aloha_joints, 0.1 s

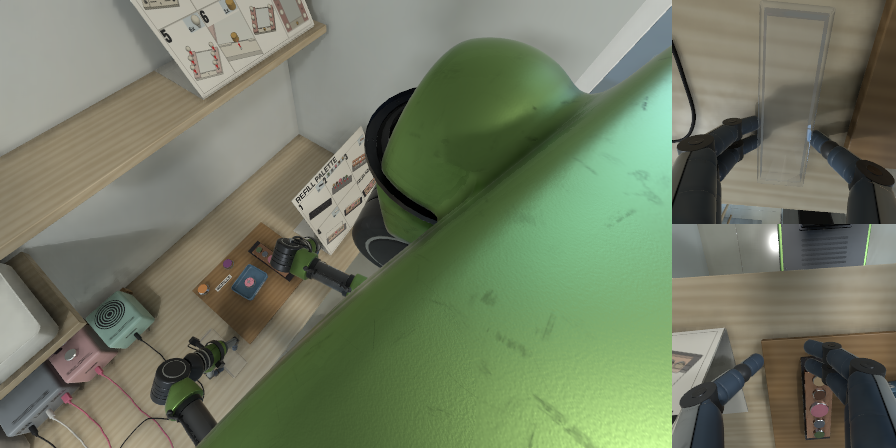R joints -10 -19 107 -39 -94 -83, 332 -244 85, 0 2 -100, -3 100 2, 44, tips 0 -31 145, 12 30 147, -12 30 147. L joints -1 -12 90 40 -80 82, 365 150 17, 1 2 -100, -1 -100 -2, 51, tips 0 35 145, 12 -33 146, -12 -33 147. Torso joints 762. Base. Camera 70 -52 969, 28 -38 -88, -80 -60 0
[-0.017, -0.217, 1.579, 0.690, -1.394, 1.439, 0.40, 0.000, 0.035, 0.145, 0.012, -0.033, 0.146, -0.012, -0.033, 0.147, -0.173, -0.333, 1.874, -0.674, -1.639, -1.445, 0.35, 0.000, -0.031, 0.145, 0.012, 0.030, 0.147, -0.012, 0.030, 0.147, 0.762, 0.000, 0.000, 0.000]

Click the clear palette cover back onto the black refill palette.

[-0.055, -0.232, 1.683, 0.684, -1.439, 1.526, 0.28, 0.000, 0.001, 0.132, 0.012, -0.006, 0.138, -0.012, -0.006, 0.139, -0.173, -0.334, 1.875, -0.674, -1.639, -1.445, 0.35, 0.000, -0.032, 0.145, 0.012, 0.029, 0.147, -0.012, 0.030, 0.147, 0.762, 0.000, 0.000, 0.000]
